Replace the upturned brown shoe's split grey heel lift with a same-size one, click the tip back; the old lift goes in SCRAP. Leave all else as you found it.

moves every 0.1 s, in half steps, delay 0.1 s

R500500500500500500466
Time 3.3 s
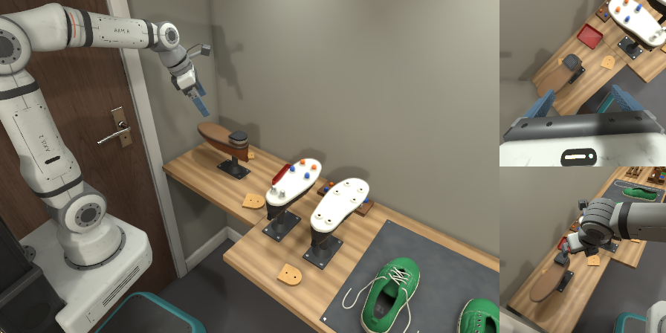C537 R463608473538591518518512402110e385538390

R502502501502506501500
R505506503505514503500
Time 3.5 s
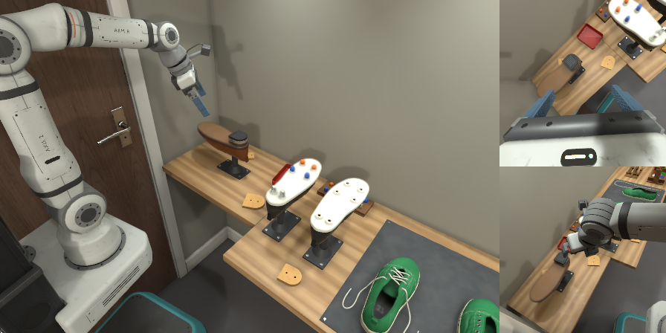C537 R463608473538591518518512402110e385538390

R509512508510522507500
R512518510513528509500
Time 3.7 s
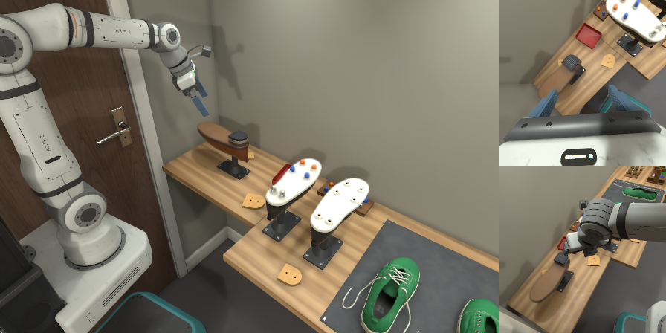C537 R463609474537591518512515402093e385538391

R514520512515532510500
R514518512516534508500
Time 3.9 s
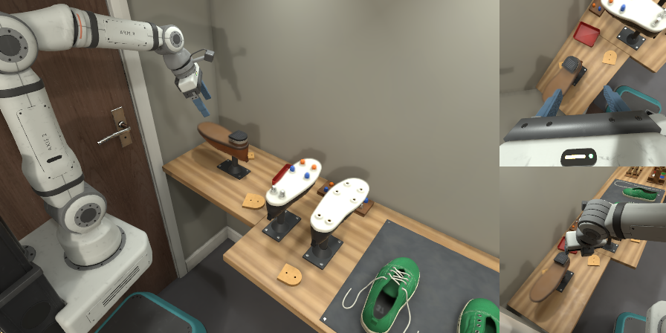C537 R465611475536591519500520402076e386538393

R514518512515536510500
R514518512513536509500
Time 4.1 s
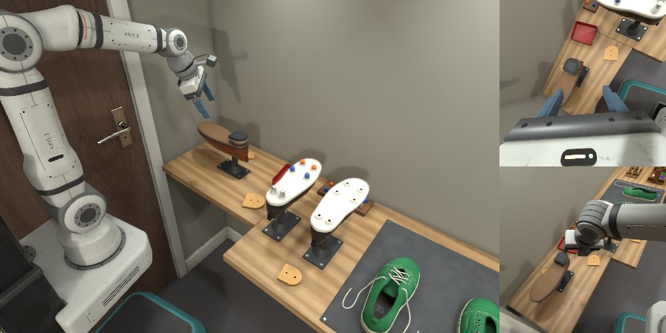C537 R466613476536591520487526404076e388538394

R514518512513534509500
R514518512515534510500
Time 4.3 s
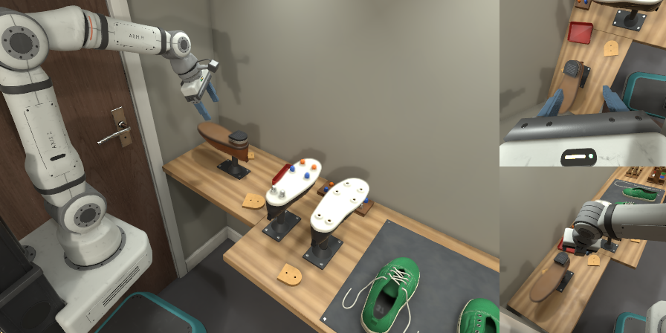C537 R468615478535592519473530408076e389538396

R514518512515534510500
R514520512513534509500
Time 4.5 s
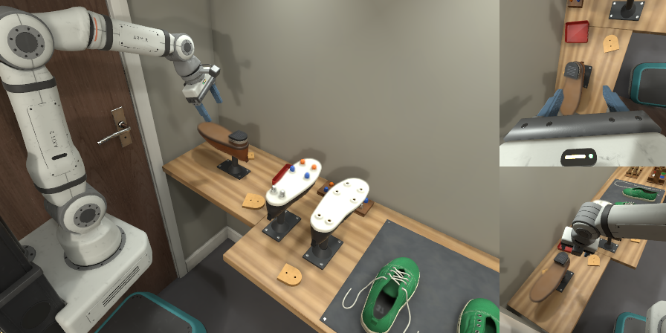C537 R469617479534592520460534415076e391538398

R512520510512534510500
R512518510514536512500
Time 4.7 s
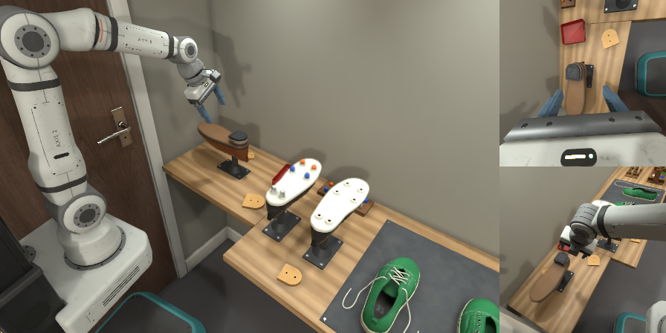C537 R471619480533592521449536422076e393539400

R514518512515536510500
R514518512513534509500
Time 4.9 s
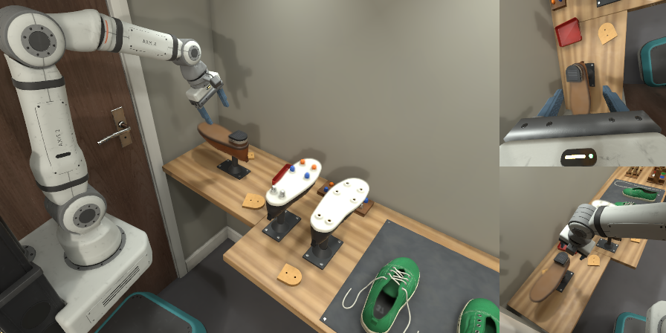C537 R472621481532592521437537432076e395539402

R514520512512534510500
R514520512512534510500
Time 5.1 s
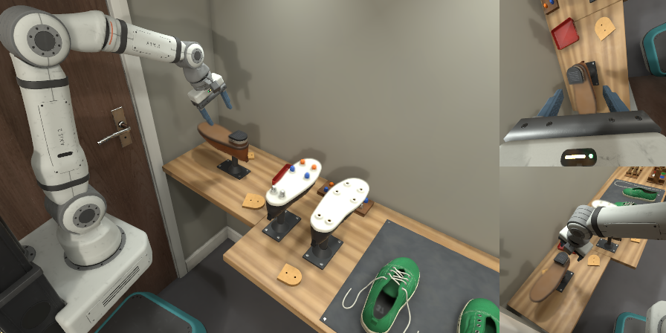C537 R474623482531592522428538442076e396539404

R514518512512534510500
R512518510512534510500
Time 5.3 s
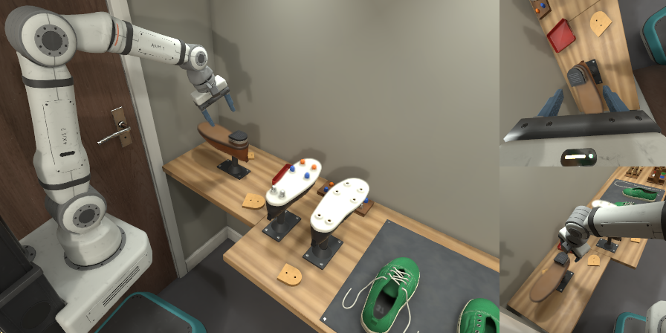C537 R475626484530593522420537454076e398540406

R514518512512536510500
R514520512512536510500
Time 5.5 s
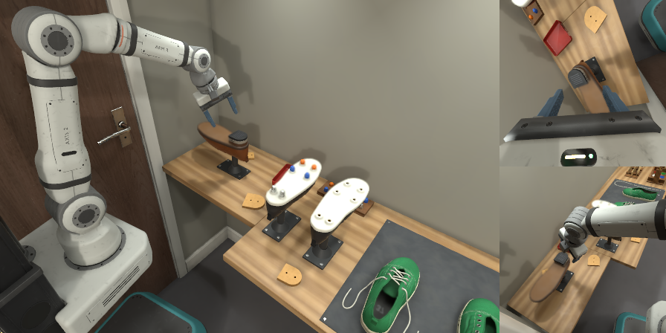C537 R477628485529593522413536466076e400540407

R514518512512534510500
R514518512512534510500
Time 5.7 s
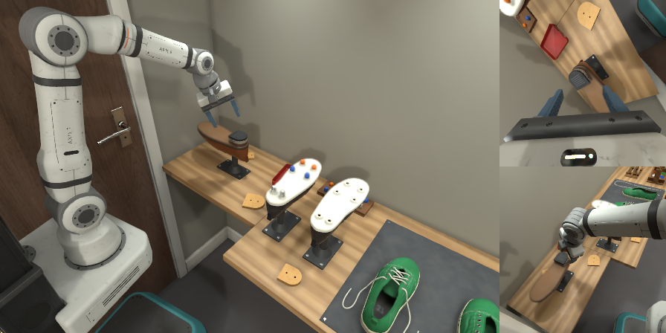C537 R478630486529593523408533480076e402541409

R514518512512536510500
R512518510511536512500
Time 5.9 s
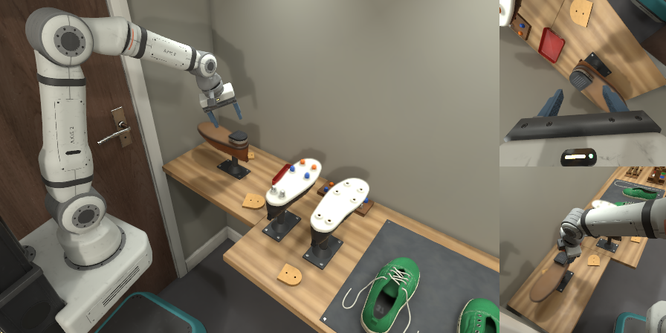C537 R480632487528593523405530494076e404542411

R512518510511534512500
R514518512512534510500
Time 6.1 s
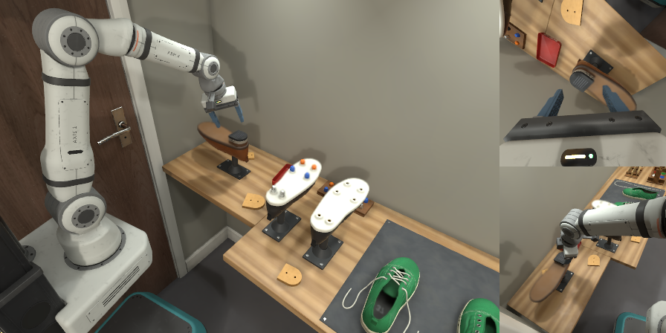C537 R481634489527593524404525508076e406542413

R514520512512536510500
R513518513511536512500
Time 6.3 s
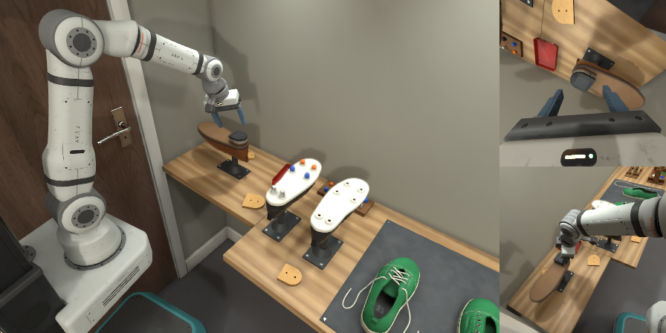C537 R483636490526593525405521521076e408543414

R514518512510534511500
R512520510510534511500
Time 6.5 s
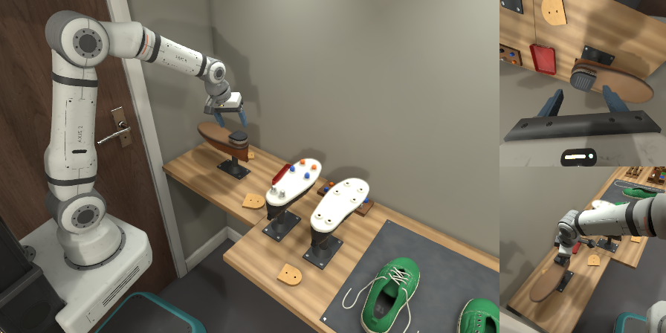C537 R484638491525594525407516535076e409544416

R512518510511536512500
R514518512511536512500
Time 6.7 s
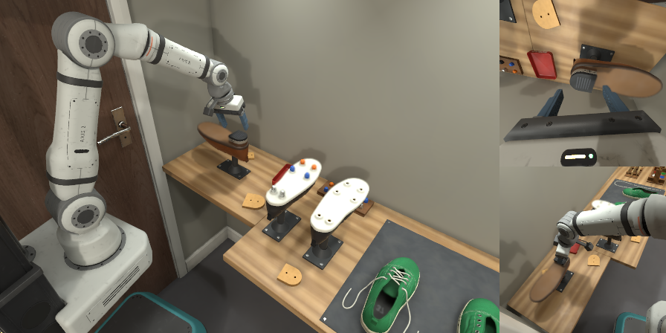C537 R485640492524594525412510547076e411545418

R512516510510530511500
R509514508506524509500
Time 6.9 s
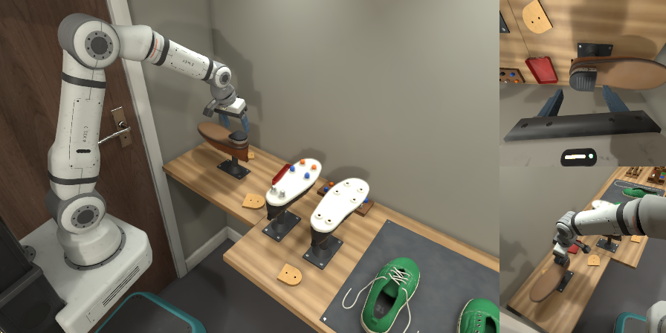C537 R487642494523594526419504558076e413546419

R507508504504516505500
hold
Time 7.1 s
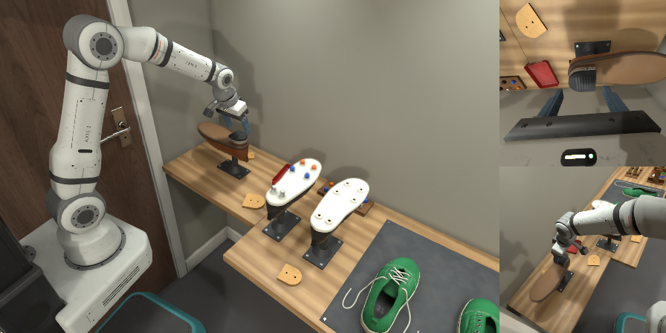C537 R488643494522594526424500565076e415547421

hold
R500502500500500500500
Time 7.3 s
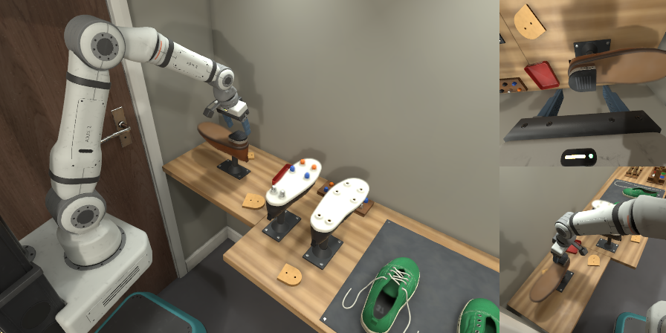C537 R488643494523594526425500566076e415547421

R498512499
R498524499
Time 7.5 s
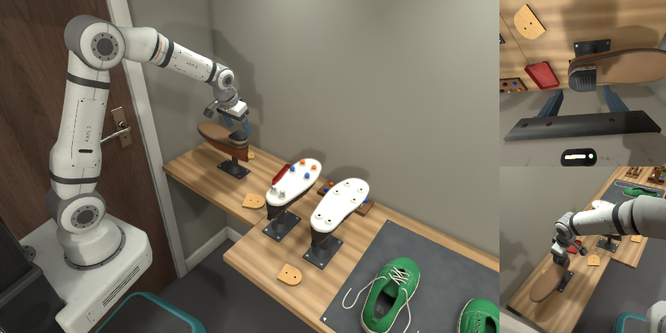C537 R488644494523594526425500566076e415547421

R498530499
R498530499
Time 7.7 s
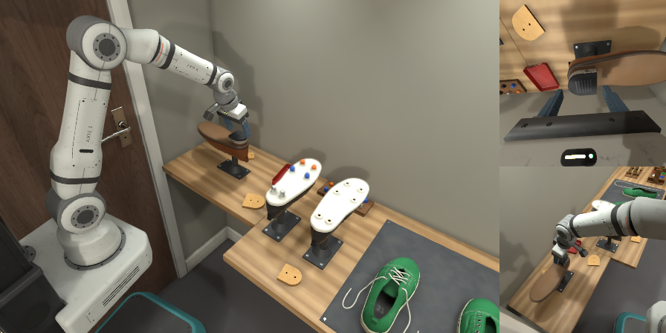C537 R488647494523594526425500566076e416547422

R498518499
hold
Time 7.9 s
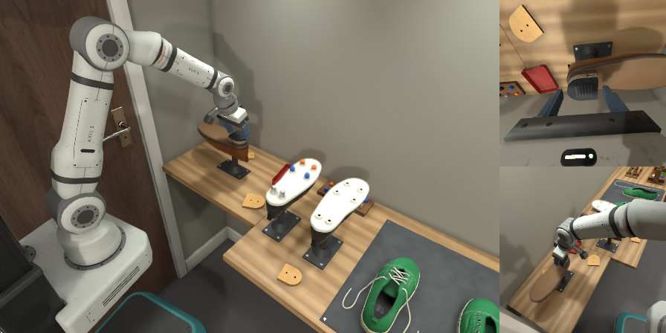C537 R488650494523594526425500566076e417548423

hold
R500500500500500500472
hold
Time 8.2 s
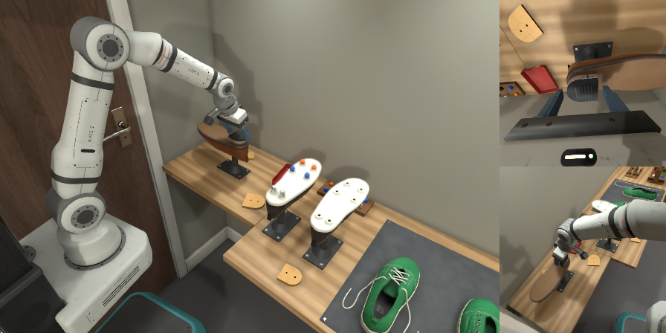C537 R488650494523594526425500566076e417548423

hold
hold
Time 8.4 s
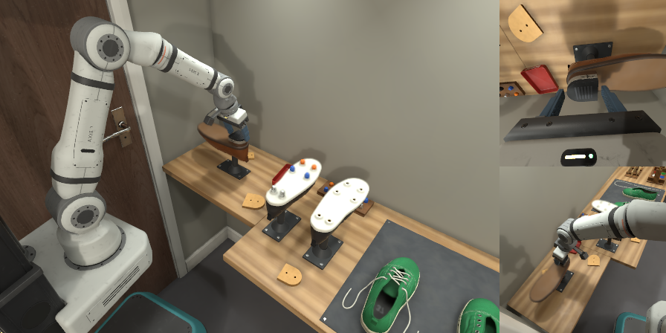C537 R488650494523594526425500566066e417548423

hold
hold
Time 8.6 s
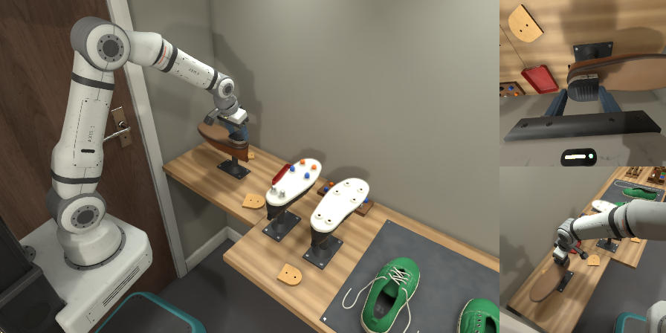C537 R488650494523594526425500566059e417548423

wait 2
R498488499
R498478499
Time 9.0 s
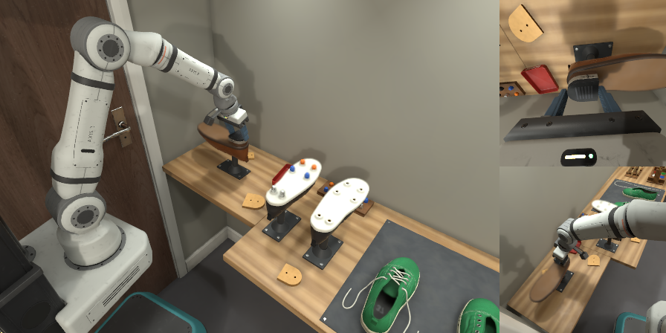C537 R488650494523594526425500566059e417548423

R498468499
R500474500
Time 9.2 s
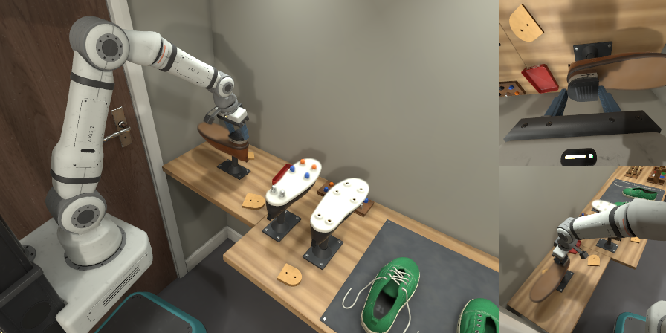C537 R488648494523594526425500566059e417548422

R502486501
hold
